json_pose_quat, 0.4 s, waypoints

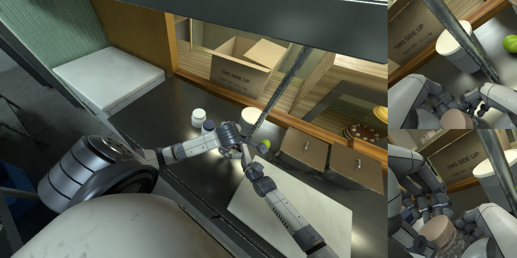R 418 103 105, -8 93 -36, 99 11 6, 46, tips 15 17 124, 20 77 125, 4 78 125, -13 77 122, -28 72 109. L 421 94 154, 1 2 -100, -99 -17 -1, 40, tips 16 -17 124, 21 -71 126, 4 -74 125, -13 -65 121, -28 -68 109. Head 37 54. Camera 98 43 650, 46 35 -81, 61 -80 0
{"right": {"position": [0.418, 0.103, 0.105], "rotation": [0.404, -0.536, -0.625, -0.398], "gripper": 0.046, "thumb": [0.015, 0.017, 0.124], "index": [0.020, 0.077, 0.125], "middle": [0.004, 0.078, 0.125], "ring": [-0.013, 0.077, 0.122], "little": [-0.028, 0.072, 0.109]}, "left": {"position": [0.421, 0.094, 0.154], "rotation": [0.011, -0.764, 0.645, 0.005], "gripper": 0.040, "thumb": [0.016, -0.017, 0.124], "index": [0.021, -0.071, 0.126], "middle": [0.004, -0.074, 0.125], "ring": [-0.013, -0.065, 0.121], "little": [-0.028, -0.068, 0.109]}, "head": [0.650, 0.950]}

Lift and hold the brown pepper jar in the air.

{"right": {"position": [0.418, 0.103, 0.106], "rotation": [0.404, -0.534, -0.626, -0.399], "gripper": 0.031, "thumb": [0.017, 0.062, 0.107], "index": [0.020, 0.050, 0.118], "middle": [0.004, 0.063, 0.121], "ring": [-0.012, 0.070, 0.120], "little": [-0.028, 0.073, 0.109]}, "left": {"position": [0.415, 0.096, 0.152], "rotation": [0.003, -0.426, 0.905, 0.003], "gripper": 0.024, "thumb": [0.015, -0.035, 0.121], "index": [0.021, -0.061, 0.124], "middle": [0.005, -0.071, 0.124], "ring": [-0.012, -0.064, 0.121], "little": [-0.027, -0.068, 0.109]}}
